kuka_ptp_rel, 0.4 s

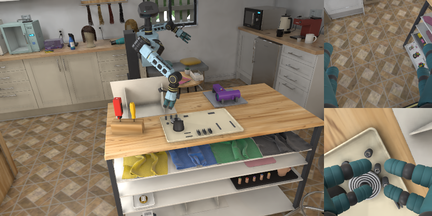R joints 53 131 -97 98 -71 67 79, 63 -627 78, -21 10 -97, 48 88 -1, 12, tips 19 -14 109, 19 14 109, -19 15 109, -19 -15 109. L joints 84 99 -66 139 -100 53 -60, 462 276 316, 75 -25 -61, -32 -95 0, 112, tips 19 66 131, 19 -66 131, -19 -66 131, -19 66 131. Torso joints 686. Base. Camera -185 -1964 793, 14 88 -46, 98 -18 -6

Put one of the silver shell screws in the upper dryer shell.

R: PTP_REL {A1 -0.03, A2 -0.82, A3 -1.36, A4 -0.54, A5 0.25, A6 -1.32, A7 -0.14}
R: GRIP(12.4)
L: PTP_REL {A1 0.03, A2 0.13, A3 0.01, A4 0.08, A5 0.08, A6 -0.04, A7 -0.04}
